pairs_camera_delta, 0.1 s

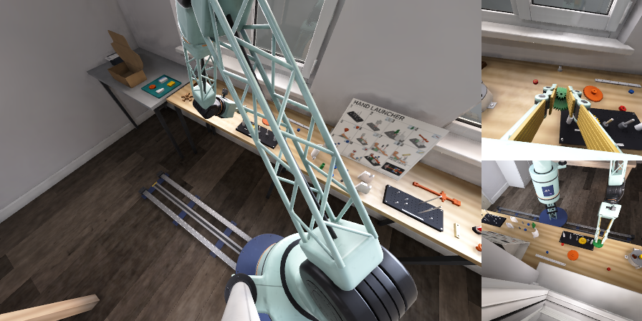R 1 -338 1011, 48 -27 84, 81 49 -30, 27. Base. Camera 805, 0 -54 -84

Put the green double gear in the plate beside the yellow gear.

position x=+38 y=+31 z=-24 rotation rx=-0.2 ry=+0.6 rz=-0.2 grip=-27 | base forward=+0 left=+0 turn_left=+0.0
